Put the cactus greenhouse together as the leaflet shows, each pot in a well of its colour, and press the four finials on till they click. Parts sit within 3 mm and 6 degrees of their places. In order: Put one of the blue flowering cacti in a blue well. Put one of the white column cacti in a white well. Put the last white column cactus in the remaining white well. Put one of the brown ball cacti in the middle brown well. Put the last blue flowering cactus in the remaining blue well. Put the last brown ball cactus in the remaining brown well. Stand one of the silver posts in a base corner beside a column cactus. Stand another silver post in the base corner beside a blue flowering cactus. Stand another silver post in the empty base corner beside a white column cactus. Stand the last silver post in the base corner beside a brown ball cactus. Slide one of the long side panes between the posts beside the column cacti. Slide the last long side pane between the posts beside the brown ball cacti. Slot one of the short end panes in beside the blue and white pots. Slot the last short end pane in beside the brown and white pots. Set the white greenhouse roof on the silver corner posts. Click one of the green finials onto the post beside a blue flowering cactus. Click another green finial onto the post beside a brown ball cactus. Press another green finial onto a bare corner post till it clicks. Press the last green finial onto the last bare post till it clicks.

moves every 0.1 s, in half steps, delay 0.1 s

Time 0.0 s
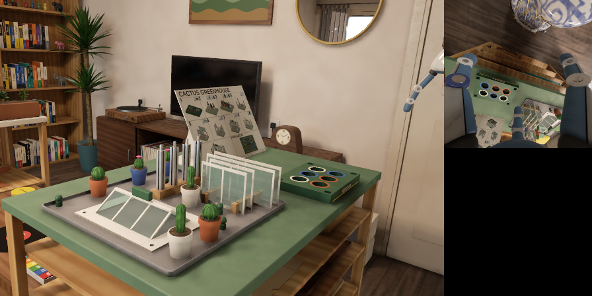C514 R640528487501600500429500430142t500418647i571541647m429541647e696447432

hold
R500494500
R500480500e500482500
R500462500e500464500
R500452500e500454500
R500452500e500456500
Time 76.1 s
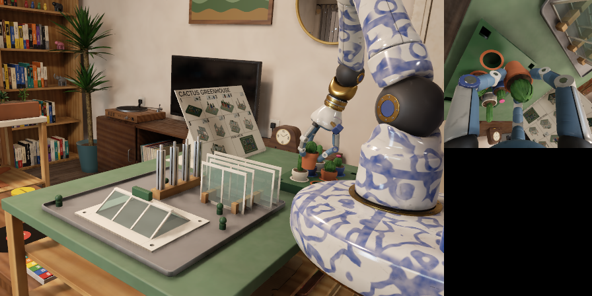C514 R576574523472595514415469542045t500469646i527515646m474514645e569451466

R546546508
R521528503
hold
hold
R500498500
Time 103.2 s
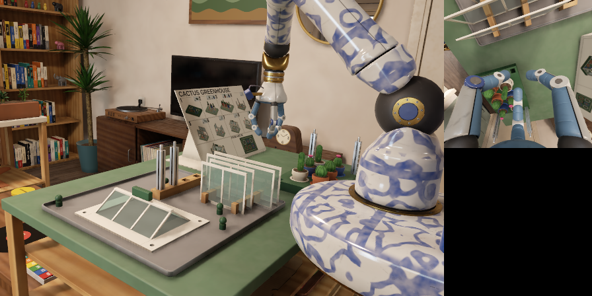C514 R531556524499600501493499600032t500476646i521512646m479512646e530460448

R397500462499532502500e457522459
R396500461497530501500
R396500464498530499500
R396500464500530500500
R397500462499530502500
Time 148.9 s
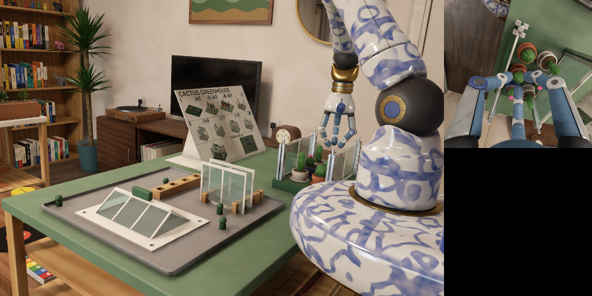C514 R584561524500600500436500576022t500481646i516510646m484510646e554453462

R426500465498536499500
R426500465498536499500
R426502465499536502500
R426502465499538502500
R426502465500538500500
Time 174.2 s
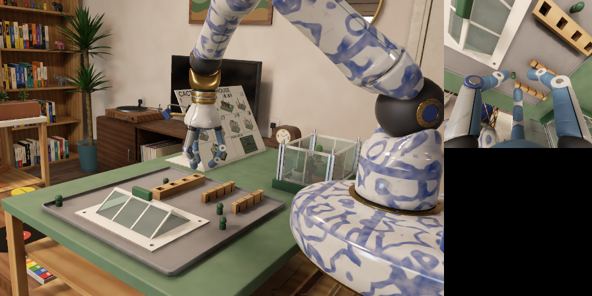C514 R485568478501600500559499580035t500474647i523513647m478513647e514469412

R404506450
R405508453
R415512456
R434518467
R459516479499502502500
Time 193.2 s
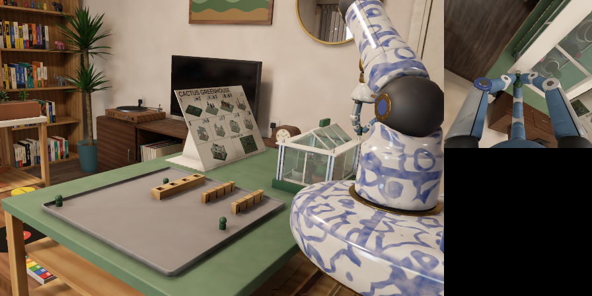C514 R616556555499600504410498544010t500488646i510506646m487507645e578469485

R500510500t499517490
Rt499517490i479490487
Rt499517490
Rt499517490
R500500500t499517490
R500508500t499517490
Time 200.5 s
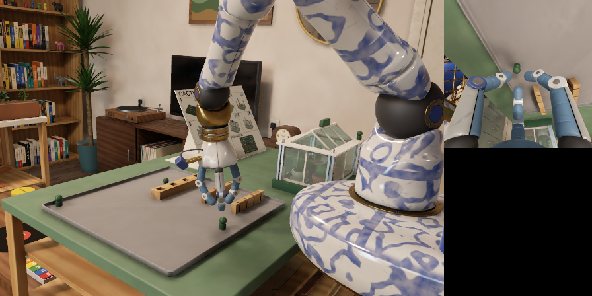C514 R504582455513599504493497600026t500479646i518511646m482511646e520464399

R507530499
R507540499
R506538501
R506532501
R504524500
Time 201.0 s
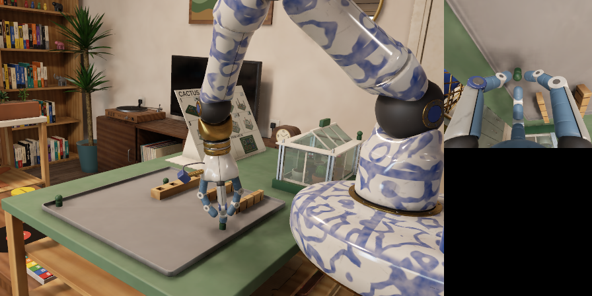C514 R505591455513599504493497600026t500479646i518511646m482511646e516468402

R502512501
hold
R500500500
hold
Rt500503500i498499500m502499500
R500500500t500505500i494496500m504497500
Rt500505500i492495500
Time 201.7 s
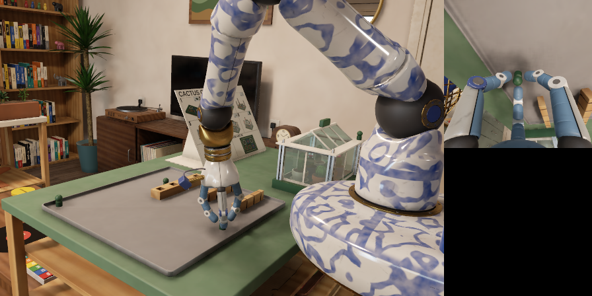C514 R506593455513599504493497600024t500481647i517510646m483510646e515469403

Rt500505500i496498500m504497500
R500500500t500505500i496498500m504498500
Rt500501500i499500500m501500500
Rt500510495i486492492m513492492
Rt500519488i475485481m524486482
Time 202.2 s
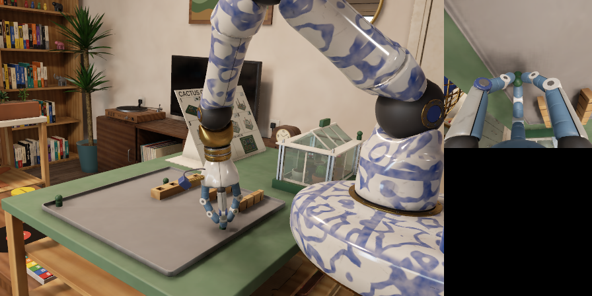C514 R506593455513599504493496600014t500485647i512507647m486508647e515469403

R503498502t500522486i473484478m527484479
R513480510t500520487i474485480m526485480
R528462520t500522486i473484478m528483478
R551454536t500523485i471483476m530482476e526464515
R569456549t500524485i470483475m531482475
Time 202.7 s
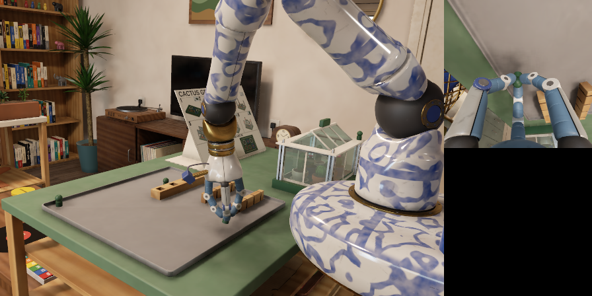C514 R510588458513599504493496600009t500488645i510506645m488507645e519464405

R579458554m531482474
R580458557
R580456557501502498500
R580456557
R583458556e530476533
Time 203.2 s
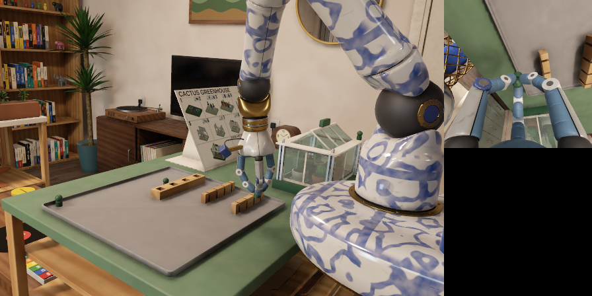C514 R530577472512599504494497600009t500488645i510506645m488507645e529453416

R582458558e525480533
R580458557
R580458557
R582456558
R583456556
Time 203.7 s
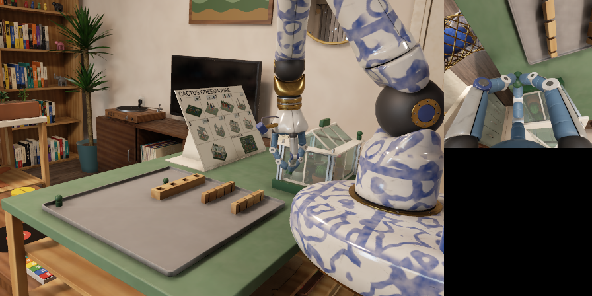C514 R552565487512599504494497600009t500488645i510506645m488507645e538447427

R581456555502502497500
R580458557
R580458557e521498540
R578462553e518500540
R564478546e514504540
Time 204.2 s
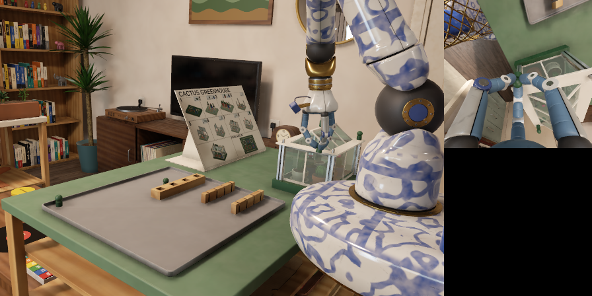C514 R573554502513599504495497600009t500488645i510506645m488507645e545445437

R547494534e509508537
R524502518
hold
R500500500
hold
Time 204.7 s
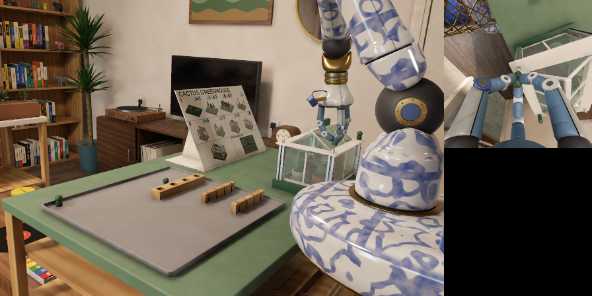C514 R581553508513599504495497600009t500488645i510506645m488507645e546446442

Rt500523485i470484476
hold
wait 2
R497508498505500491500
R494518499510500483500
R494520499508500486500t500524485i470484475m532481473
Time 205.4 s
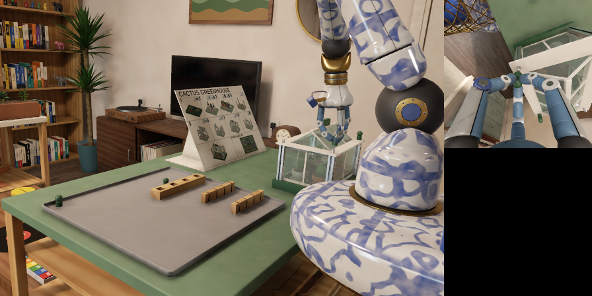C514 R581554507517598506495494600009t500488645i510506645m488507645e543448441

R498516499
R503510499501502498500
hold
hold
hold
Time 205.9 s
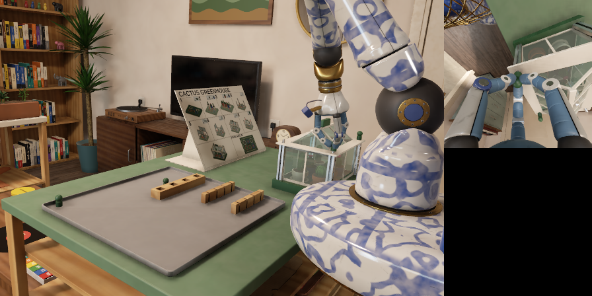C514 R581557507522597509495492600009t500488645i510506645m488507645e540449441

R500508500
R500516500
R500520500
R498520499
R498520499t500524484i470482474m531482474
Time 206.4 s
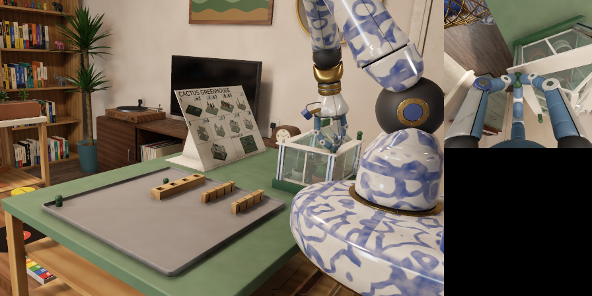C514 R581559507523597510495491600009t500488645i509506644m487507645e540450442

hold
R500518500
hold
R502510501
R501502498
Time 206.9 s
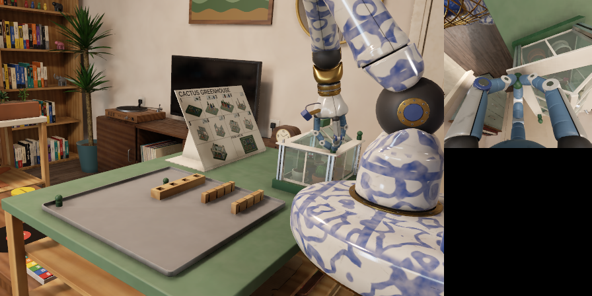C514 R581559507522597510495491599008t500489644i508506644m487508645e540450442

R500496500
R500490500
Rt500524484i469483473m532481474
R500494500
hold
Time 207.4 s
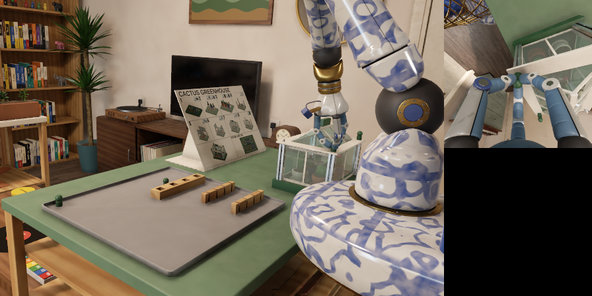C514 R581557508522597509495492600009t500488645i510505645m487508645e541449441

hold
hold
R500506500
R500512500
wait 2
R500504500i468484473
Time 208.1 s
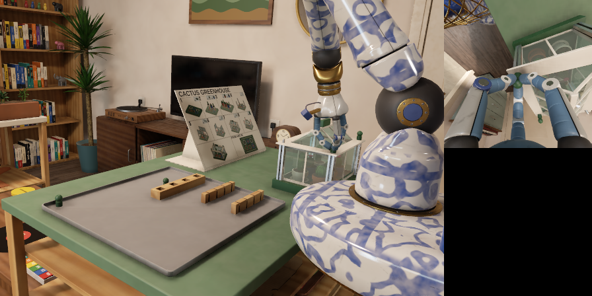C514 R581558508523597509495492600010t500488645i510506645m487508645e540450442

hold
Rt500519489i474487481m525485483
Rt500507497i490495495m509494496
R500502500t500499500i501500500m500500501
Rt500499500m499500500
Rt500499499i501501499m499501499
Rt500498499i501501499m499501499
Rt500497500i502501500m498501500
R498496499t500498500i502501500
R490476497i503502500
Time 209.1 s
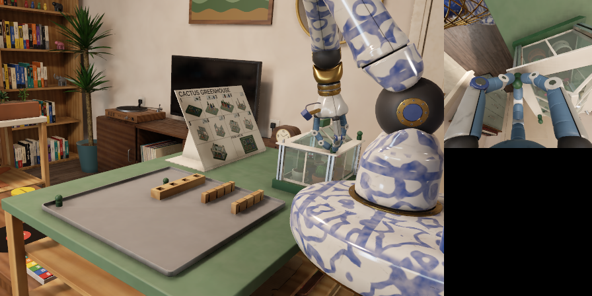C514 R581559507522597509495492600017t500484645i513507645m484510645e540449442

R477460496t500498501i504502501
R447476500498500503500t500497502i504502502m499500501
R415502507497502505500t500496502i503502502e466518487
R397520511497504505500e455528495
R394526509499504506500m499500500e457530499
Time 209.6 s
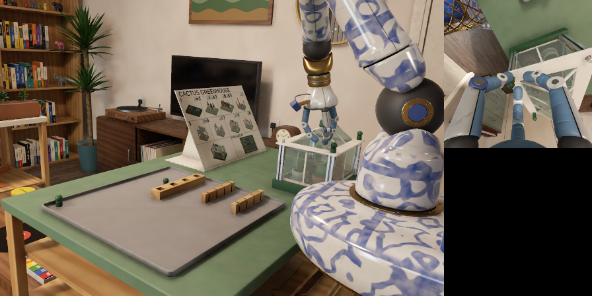C514 R567555508520598508496493600024t500480647i517510646m483510646e535451436

R398526509498502508500e462530499
R398526509498502508500e464530503
R397526508498504508500e466530504
R396526510498504508500e466532504
R397526511500504509500
